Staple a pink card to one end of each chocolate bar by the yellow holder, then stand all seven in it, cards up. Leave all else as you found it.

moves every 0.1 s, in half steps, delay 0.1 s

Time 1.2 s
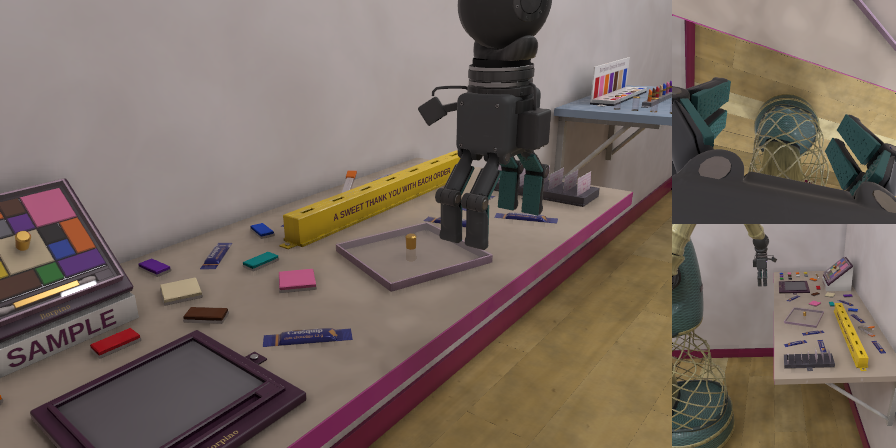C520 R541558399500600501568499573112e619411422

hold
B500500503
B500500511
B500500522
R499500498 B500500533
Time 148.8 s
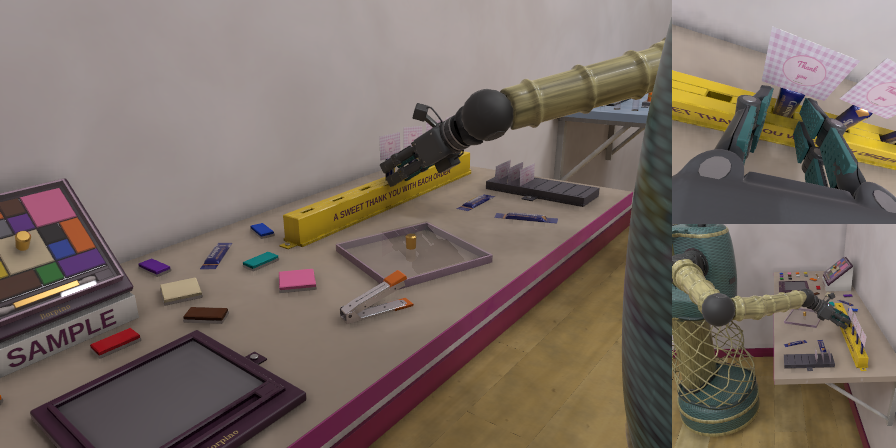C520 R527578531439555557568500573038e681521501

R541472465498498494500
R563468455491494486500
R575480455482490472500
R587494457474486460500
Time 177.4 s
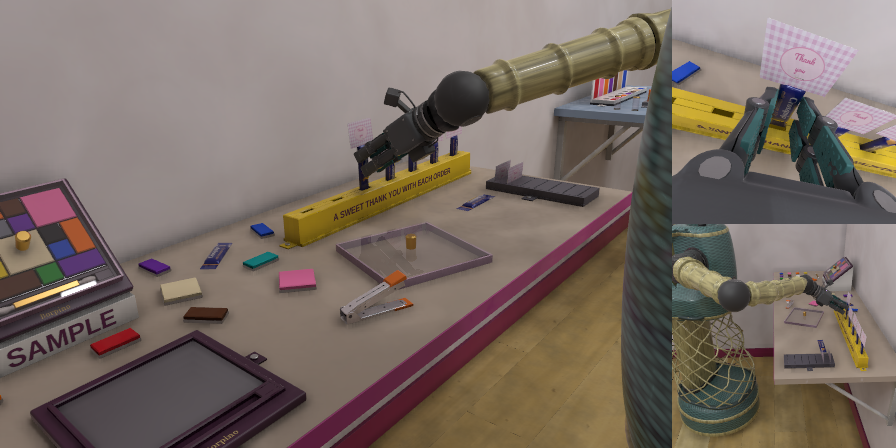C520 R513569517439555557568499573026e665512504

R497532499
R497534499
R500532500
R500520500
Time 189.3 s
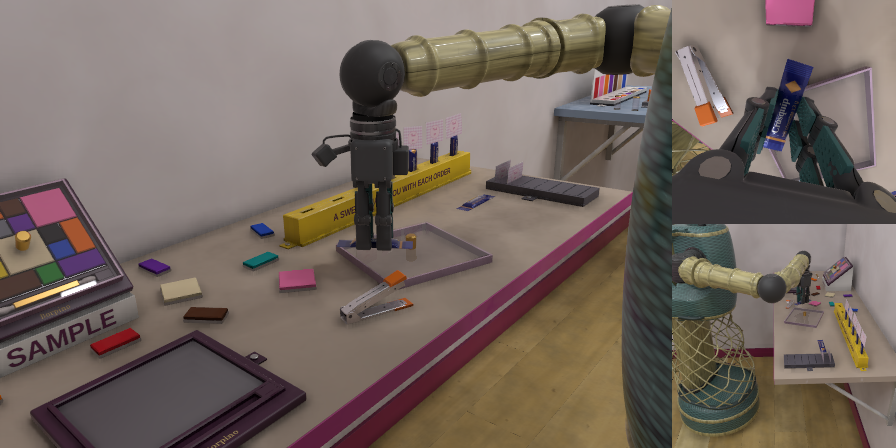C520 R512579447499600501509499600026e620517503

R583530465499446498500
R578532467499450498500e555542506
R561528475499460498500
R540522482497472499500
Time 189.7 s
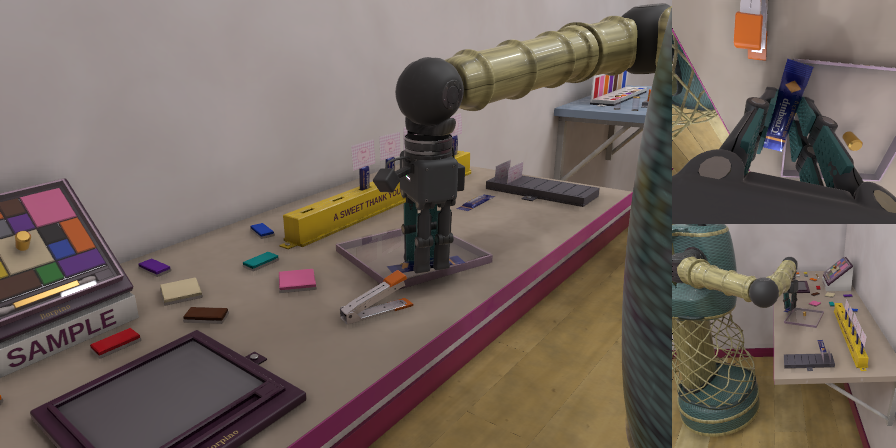C520 R532586439499600500466500594026e635523505

R518510492499486498500
R505502496
hold
hold
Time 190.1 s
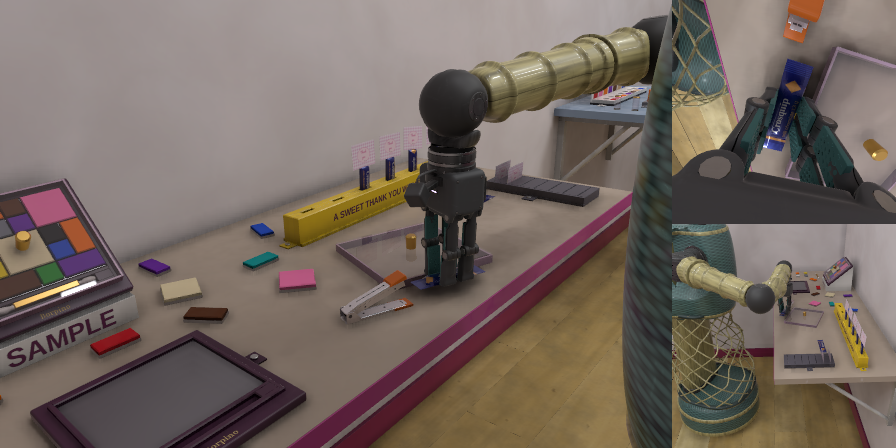C520 R536588437500600500457500590026e636523505

R489504487498500505500
R481510475494500508500e491522499
R476512472496500508500e482526498
R475510477498500505500e475522496
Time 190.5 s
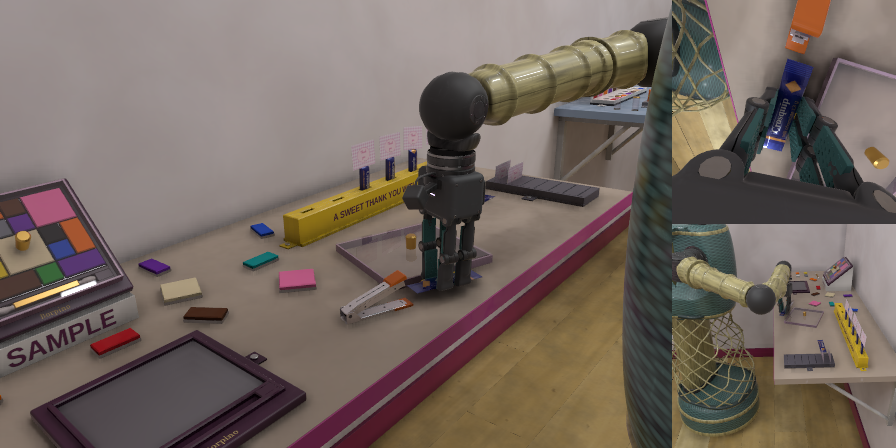C520 R534589434497600498457500590026e635525505

R475508481
R478508486
R487504494
R495500498500500500512
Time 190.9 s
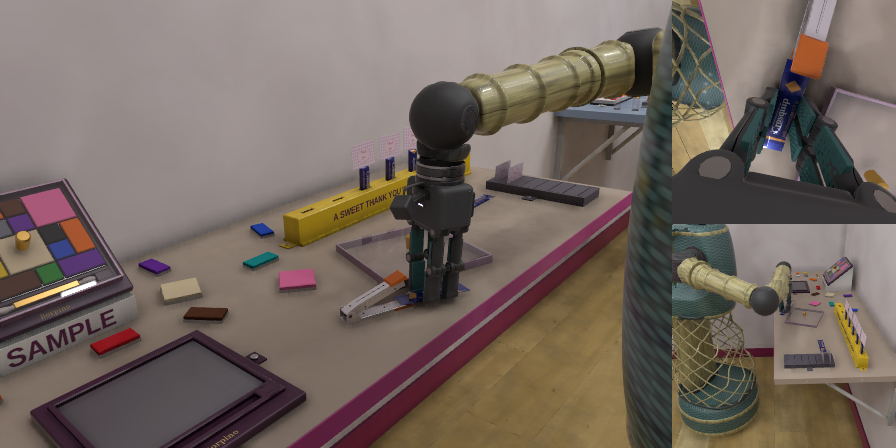C520 R529591430495600497457501590026e629527504

R500500500
R500500500
hold
hold
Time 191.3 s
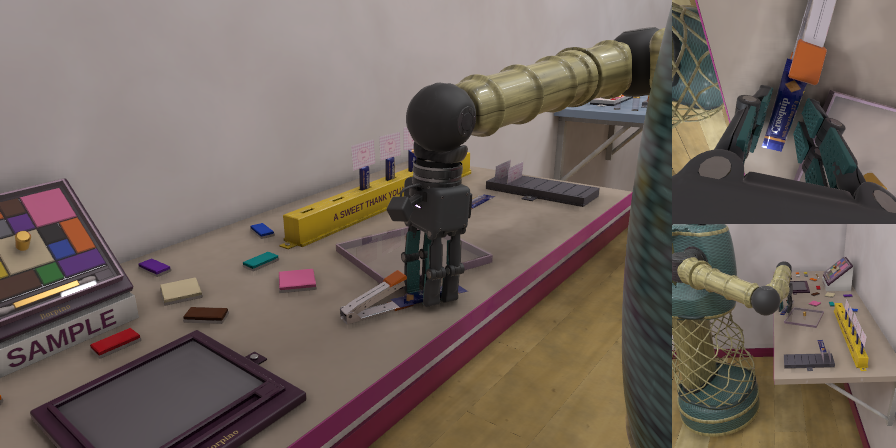C520 R528591430495600497457501590038e629527504

hold
R500496500
R501476502e503488501
R505454509500498500500e509476501
R518450534500496500500e538468506
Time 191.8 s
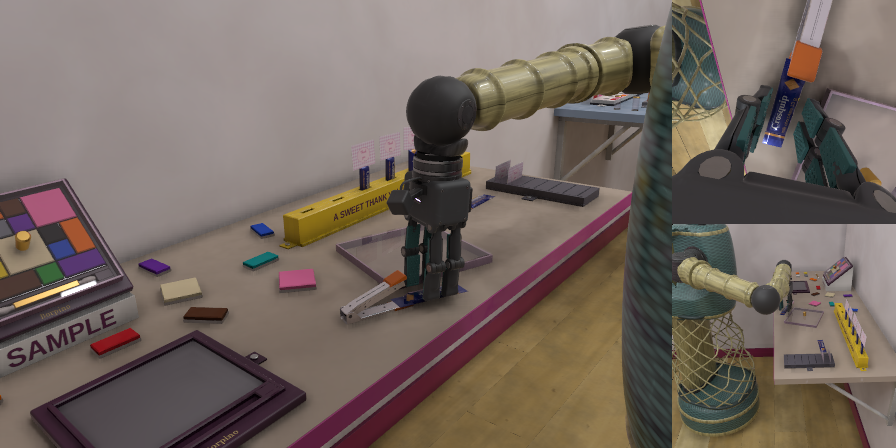C520 R528588431495600497457501590038e629526504

R532458563502494499478e568472508
R548464589501492497500e596478507
R554464602501492497500e607474503
R557472610502492499500e611478498
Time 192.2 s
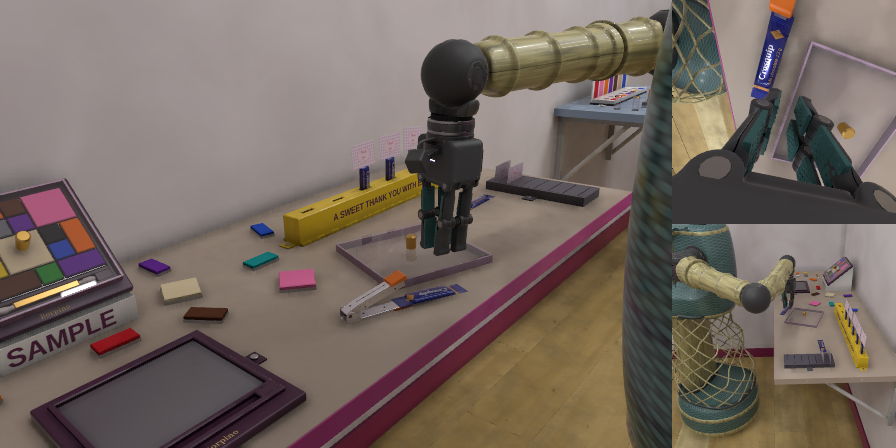C520 R536578446495600497452500588016e642520506

R557474611502490499500e606482493
R558478613501490497500
R559482609501490497500e590490486
R557486610501490497500e581494483
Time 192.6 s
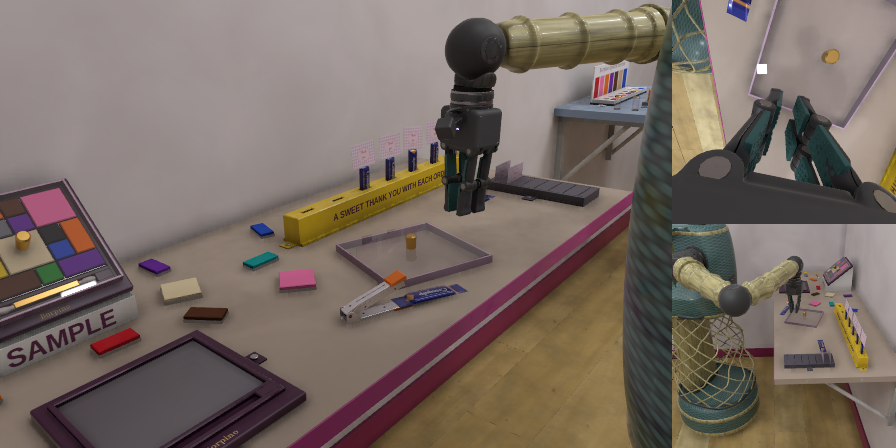C520 R548573470496600497446500584016e665516504

R554490602503492497500e569498485
R539492577504494499500
R528492556502496499500
R525496548501496497500
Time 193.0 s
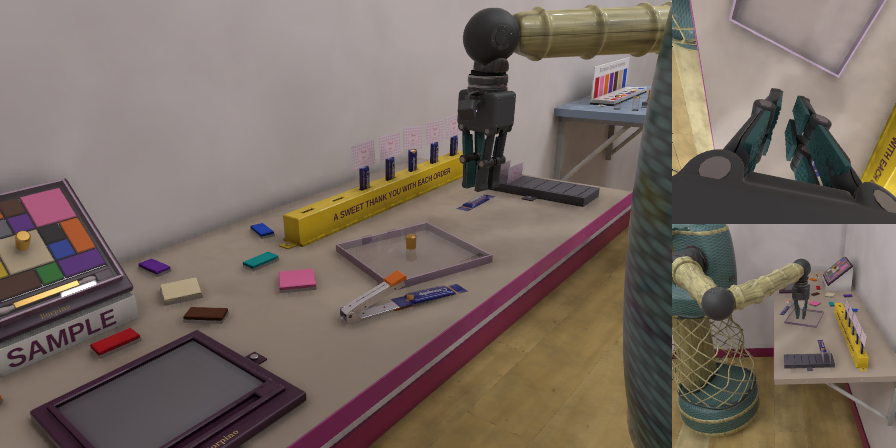C520 R559571490497600498441499581016e681515501

R529494560502494499500e528498490
R541494583502492499500e538502487
R554496602502492499500e545506484
R557496611502492499500
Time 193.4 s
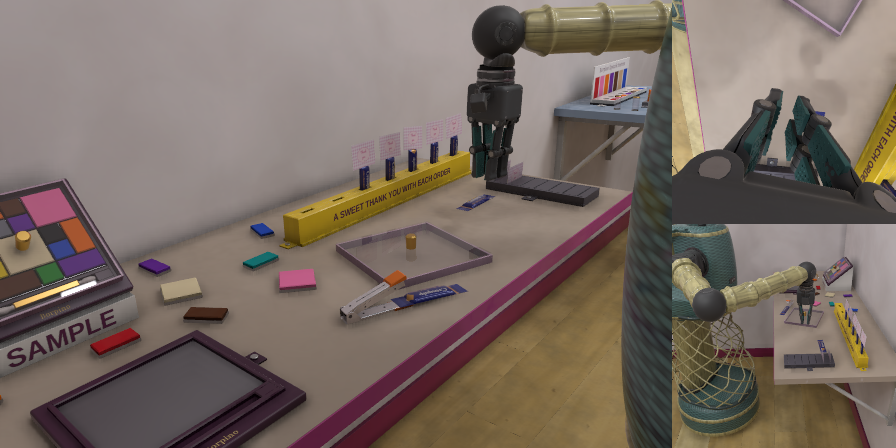C520 R567570505497600499437500578016e688515498

R558502613501490497500e535498486
R557506611503490497500e528504490
R559506615504490499500e526504489
R557508611504490499500e517504494
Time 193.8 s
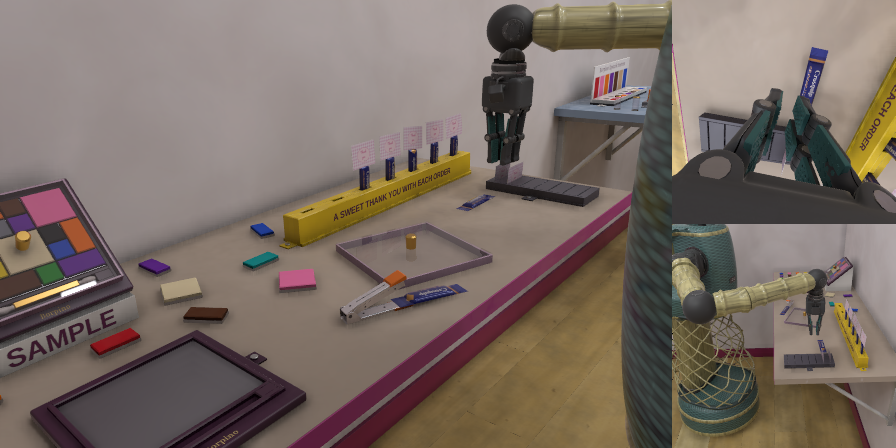C520 R579570530499600499432500573016e696515495

R552514603501490497500
R540510579502494499500
R526512552504496499500
R514502527
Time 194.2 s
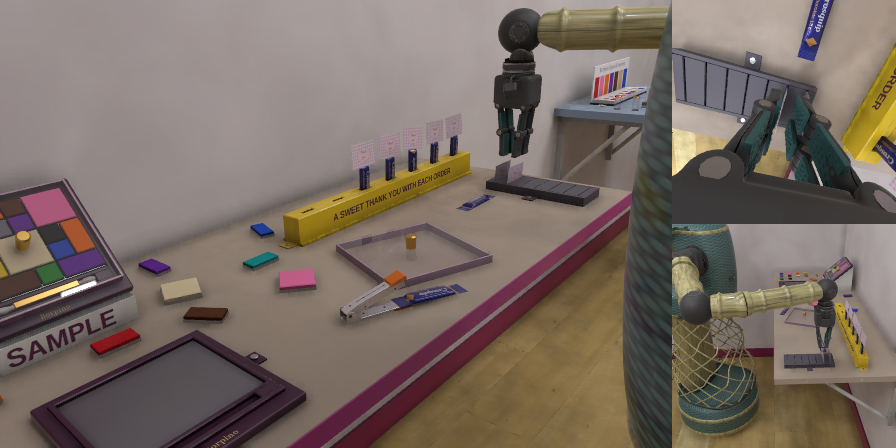C520 R590573550499600499428500569016e698515494

R503500508
hold
hold
hold
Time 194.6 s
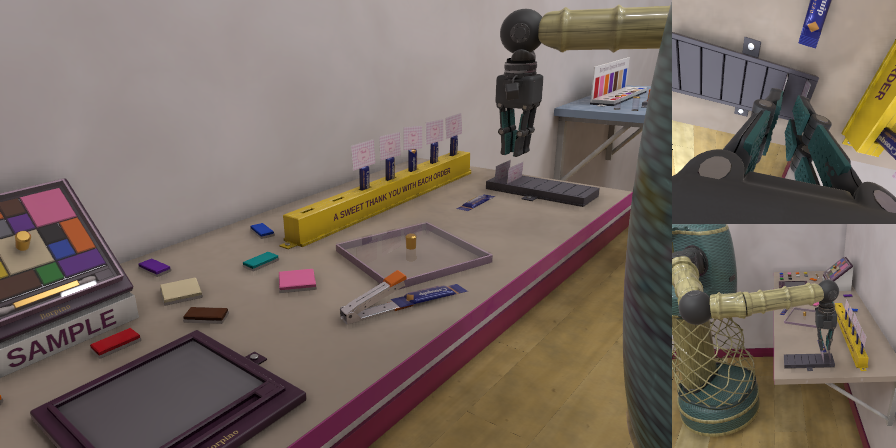C520 R591573552499600501427499569016e698515494

hold
hold
R497498497
hold
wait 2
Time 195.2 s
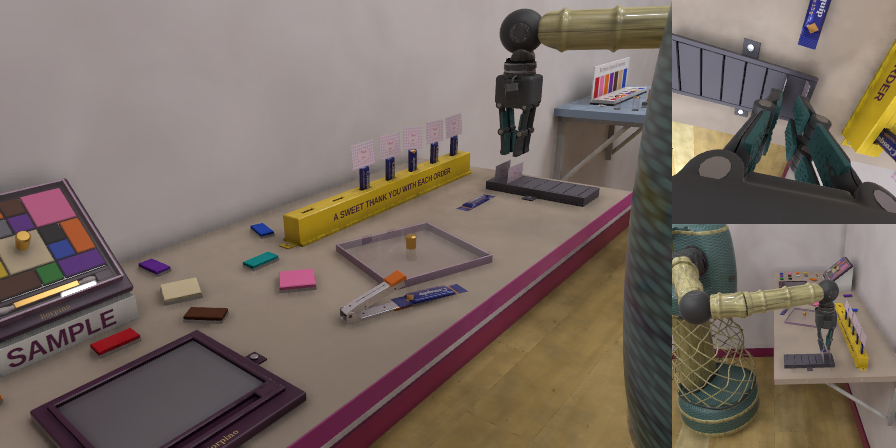C520 R590573552499600501427499569016e698515494

R502518495503498503500
R506536492504498507500
R506542494
R502532499
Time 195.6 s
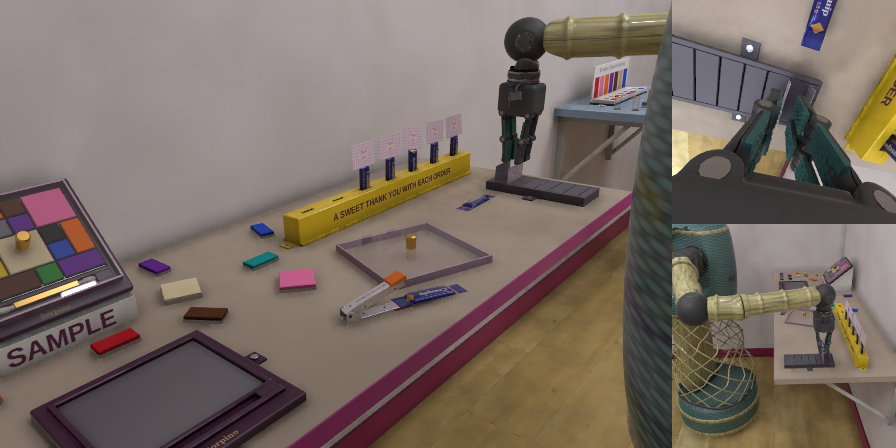C520 R591578551497600503427496568016e701516493

R498518501
R497504499502500499484
hold
hold
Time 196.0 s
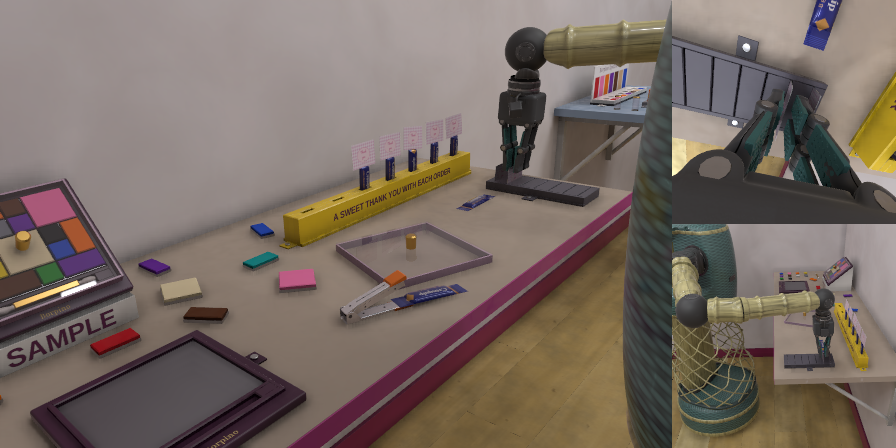C520 R591581551497600503427495568004e701518493

hold
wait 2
R499496498
R499480496e502498499
R497462492500498500500e502492499
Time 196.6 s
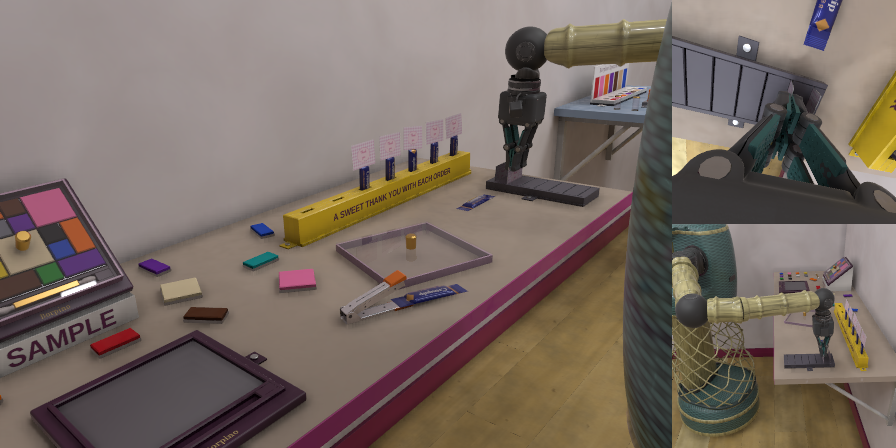C520 R591581550497600503427495568000e701517493

R488460470499490498500e501488502
R472468442499484498500e495490504
R456476416499476496500e487492506
R448476397498470494500e478490510
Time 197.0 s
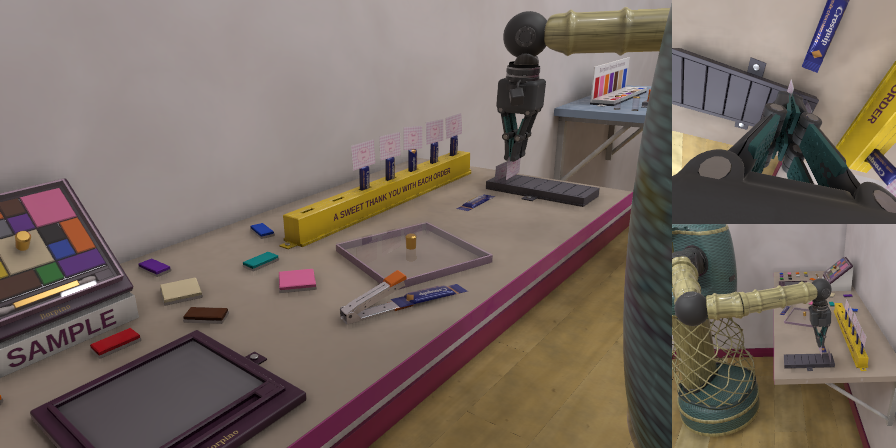C520 R586573539498600503419496559000e701515493

R443478389497468492500
R442484387497468492500e463488515
R442488387498468494500e455496517
R442492387496466495500e451498519
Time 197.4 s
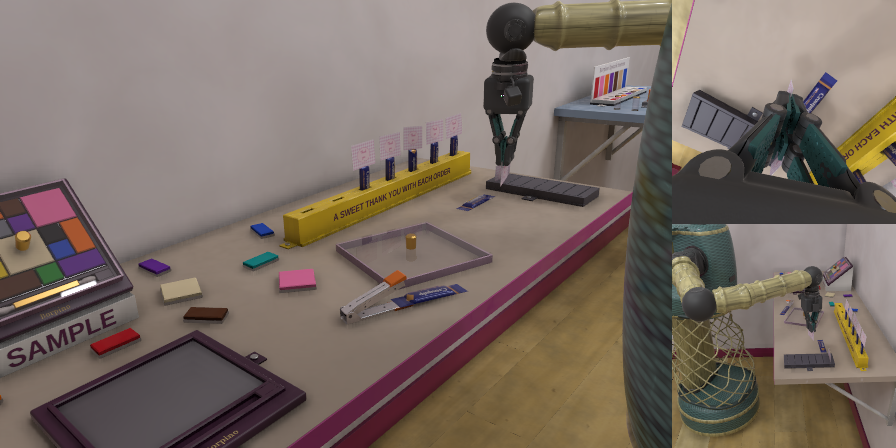C520 R574569515502600503408501538000e693513496

R443492390496468495500e441490520
R445502396498470494500e437494520
R458500421499478496500e450498515
R472498444499484496500
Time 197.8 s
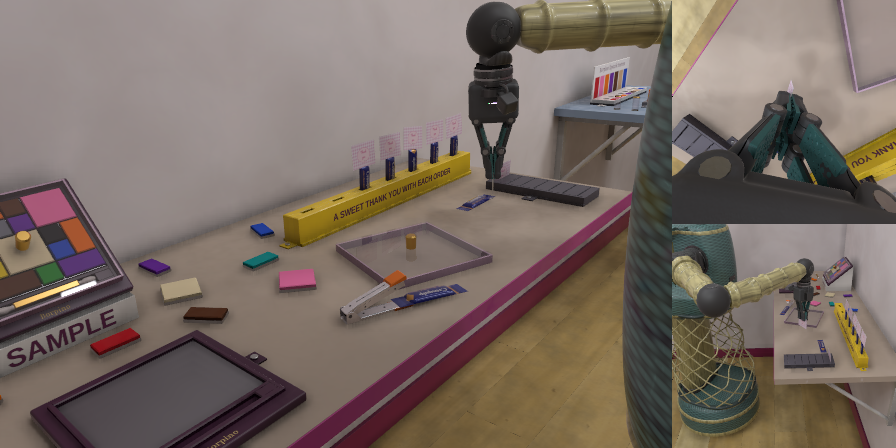C520 R564569496505600503402505519000e684512500

R474498450497486499500
R468502439499482496500
R458504419499476496500e435502514
R447504400498470494500e410504516
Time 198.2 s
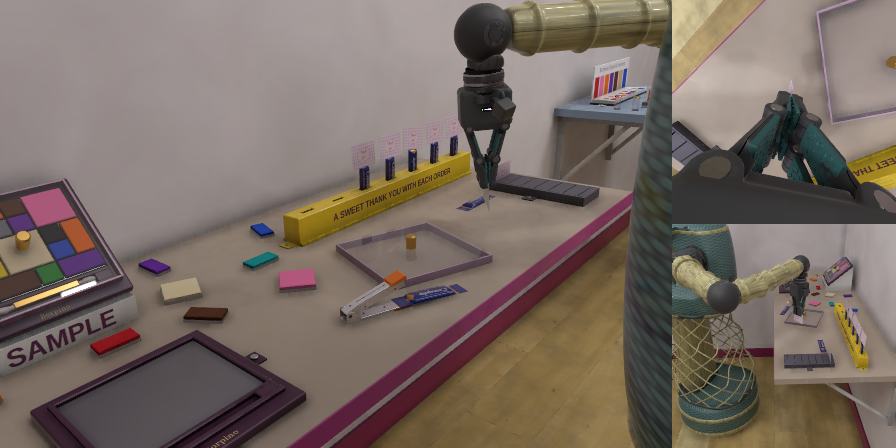C520 R558569483507600503400507506000e675510502

R441508389498468494500e395502515
R442512387498468494500e392504512
R442514387498468494500e386504507
R443518390498468494500e380506501
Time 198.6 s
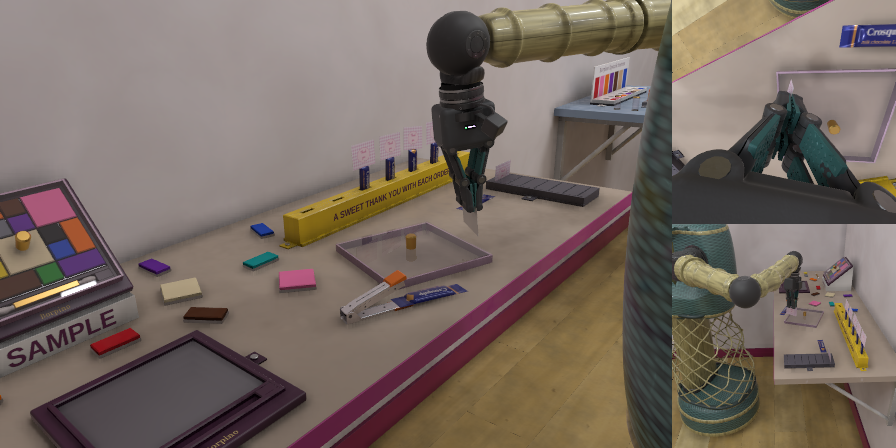C520 R546571459511599504402512483000e654511505

R443520390498468494500e378508495
R449522399499472496500e384512489
R460518421499478496500e407512488
R474512448499484498500e440510491
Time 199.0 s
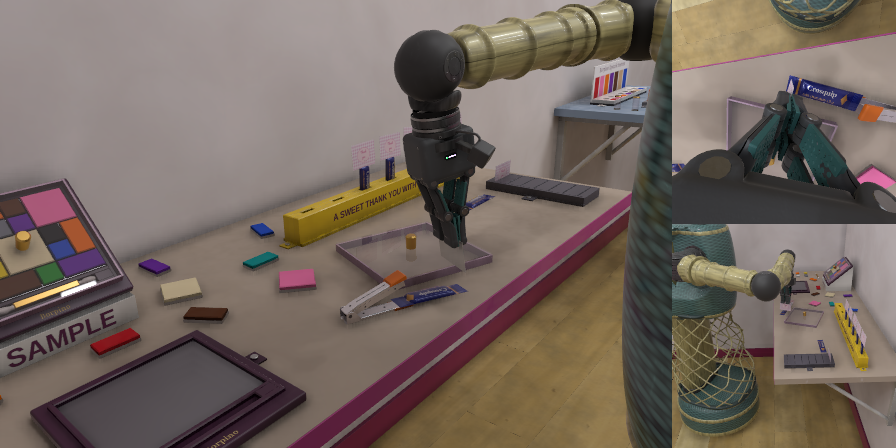C520 R534575436514599507410516460000e623512504

R486510473e471510495
R496500493
hold
hold
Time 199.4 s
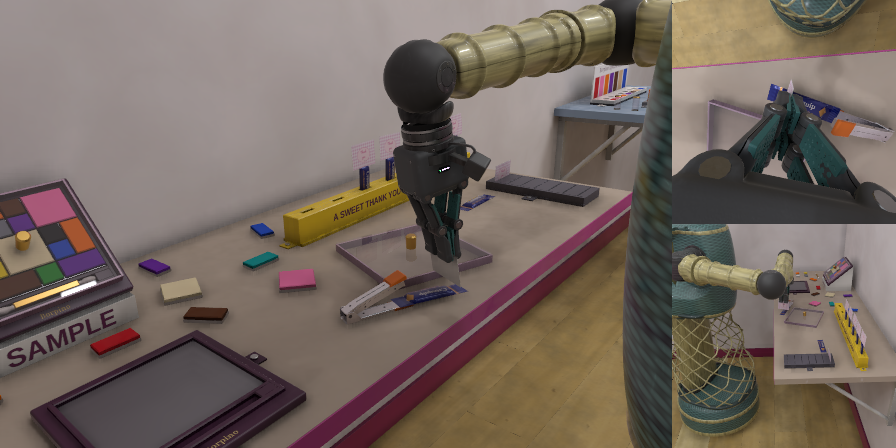C520 R532577432514599507411516457000e619514503

hold
hold
hold
R501500502
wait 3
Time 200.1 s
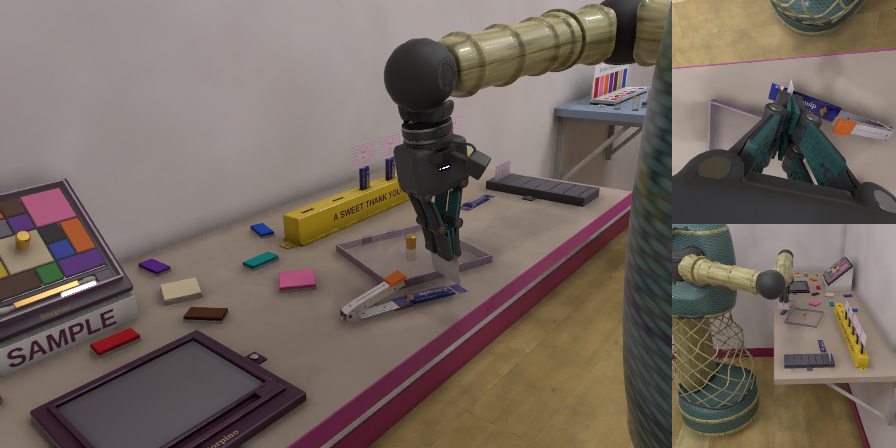C520 R532577432514599507411516457000e620514503

R497512499
R497524497
R497520499
R500506500498500501510
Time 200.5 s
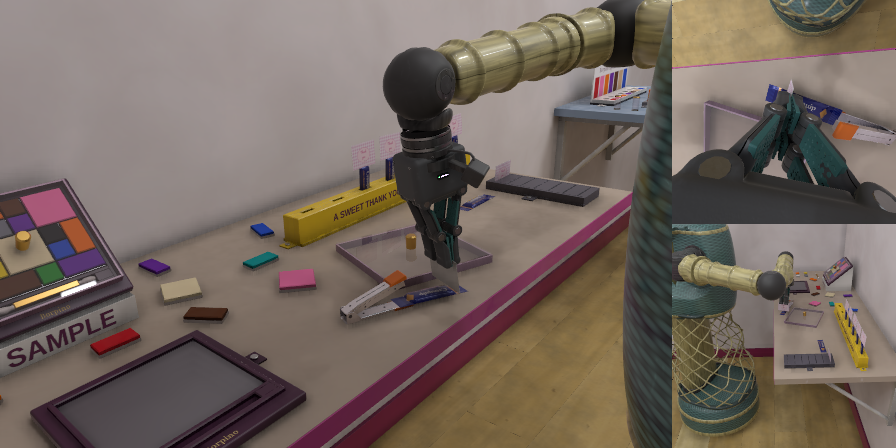C520 R532580432515599507411516457000e619515503

R500500500498500501507
hold
hold
hold
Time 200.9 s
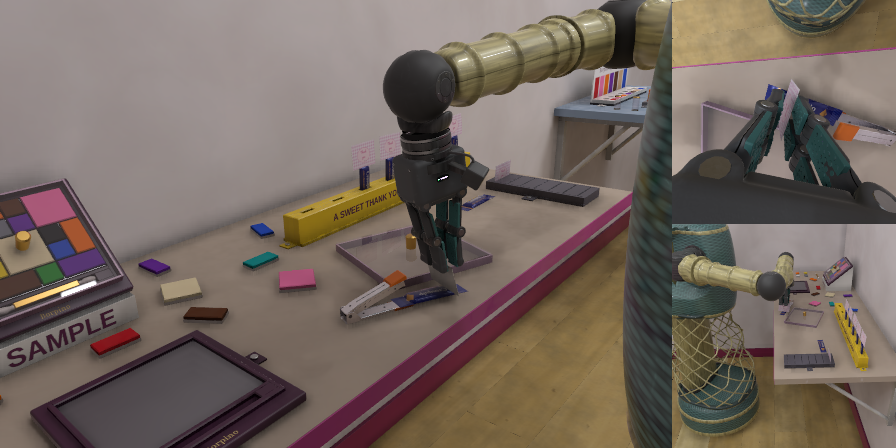C520 R532580432514599506411515457013e619515503

hold
R499500498
R490502495e487506498
R482504491e478506497
R477510489e472508493
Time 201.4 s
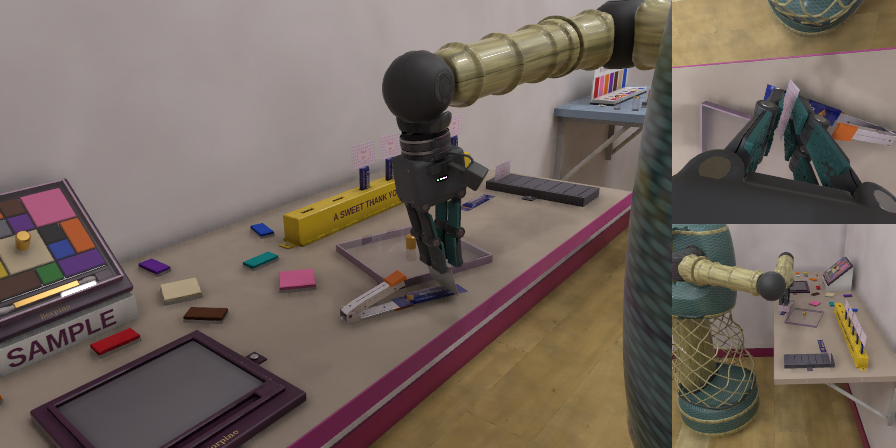C520 R531581431514599506411515457013e617516503

R477516489e475512494
R482518489e475514496
R487516494e482510498
R490504497e489502499
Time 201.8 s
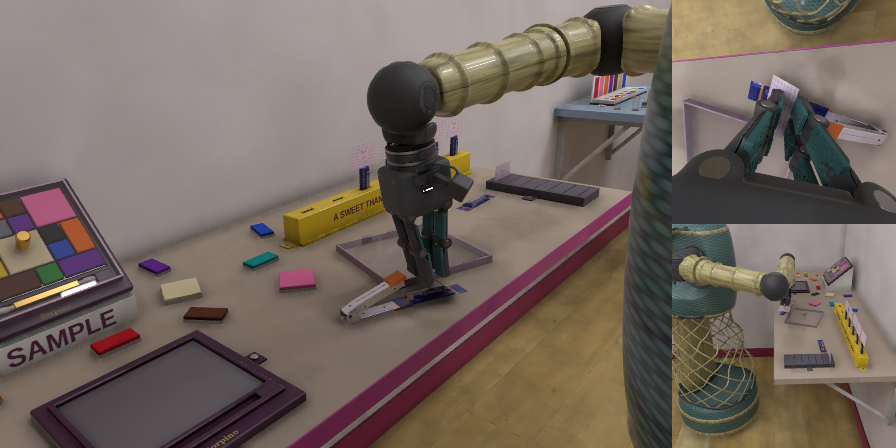C520 R527583429514599506411516457013e613518502

R496488499500502500500e494492500
R510478505502504499500e512488504
R522476509503510501525e523484507
R522486509507524502500e518486504
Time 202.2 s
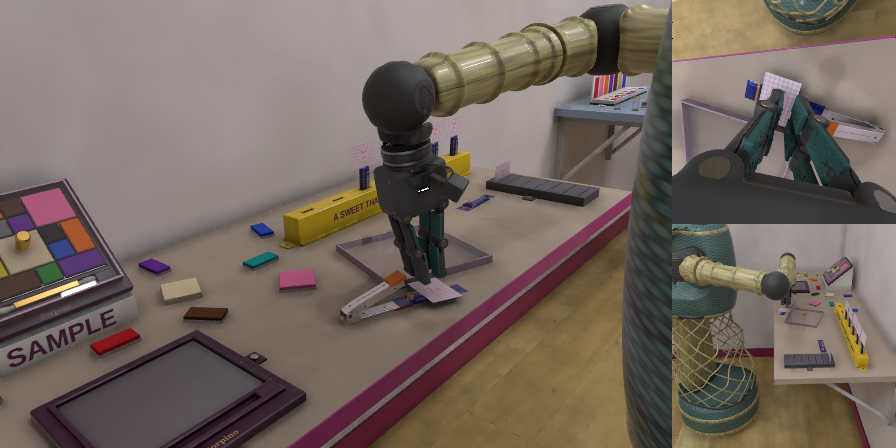C520 R526582429515599507411516458013e612517502

R518496509511538501500e512492504
R515502507513548500500e505494502
R517504507513552502500e507492502
R518504509515554501500
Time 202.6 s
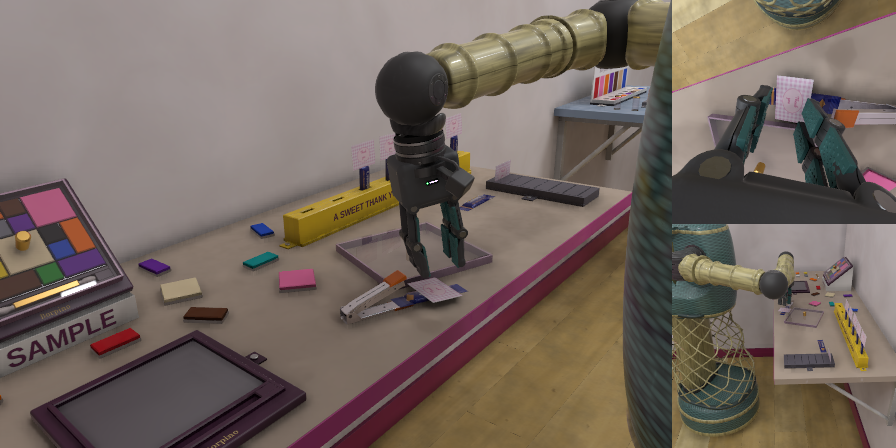C520 R531581432516598510402517489038e616514503

R518506509515556501500e497448497
R517506507515556501500e499444498
R517504507515554501500e502472499
R518506509513554502500e504490501
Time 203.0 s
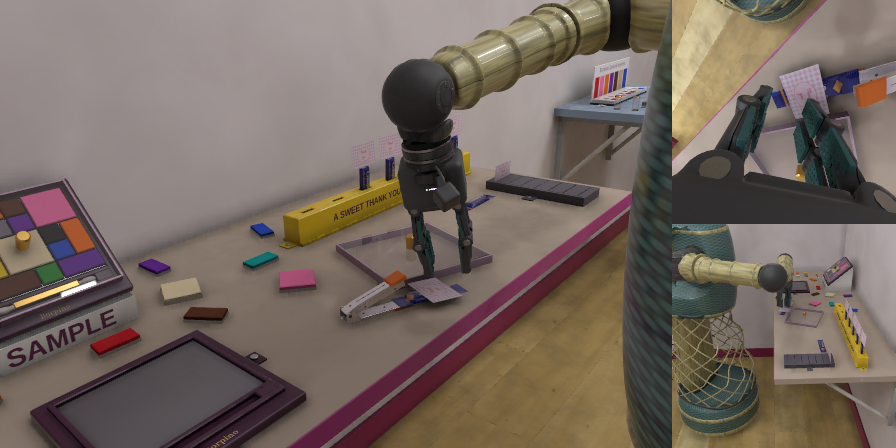C520 R535582433519597513405516526038e616507502

R518508511513556502500e504492499
R518510509515556501500e504498501
R517510507515554501500e502502499
R517510507513554502500e507500502
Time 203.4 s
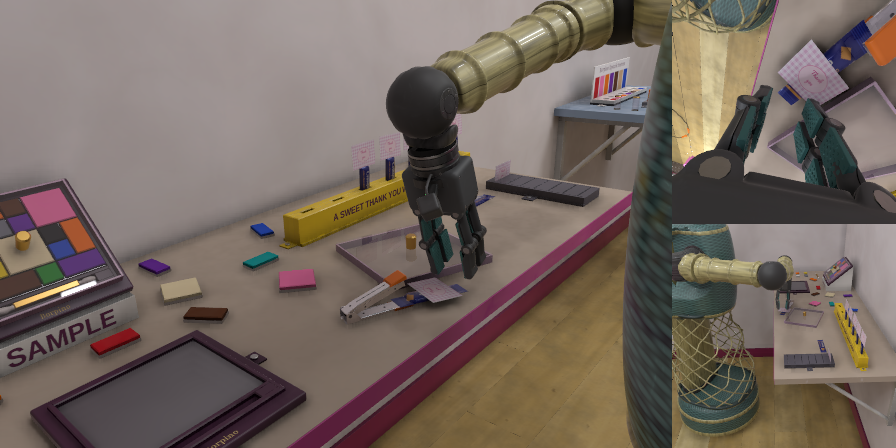C520 R539584435524596515424509564038e617505502

R517512507513552500500e504502501
R513510506511540501500e502502499
R508506504506526500500e502502499
R503502501504514501500
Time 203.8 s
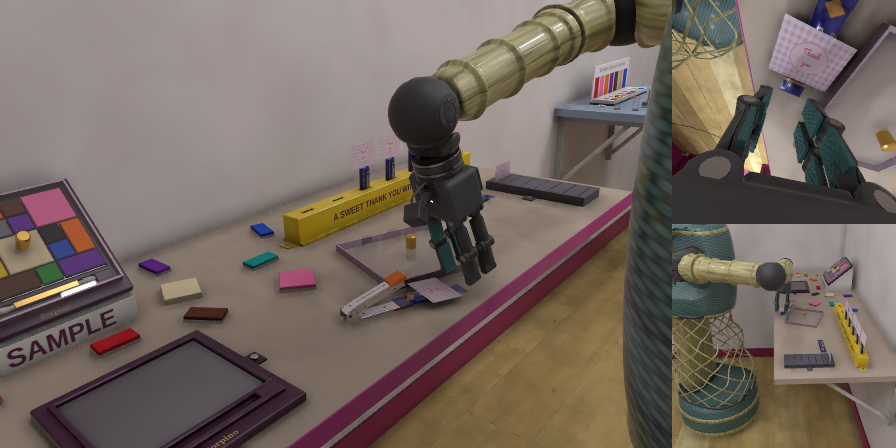C520 R542586437529595514451502587038e618506503

hold
R500500500500500500500
hold
R500502500
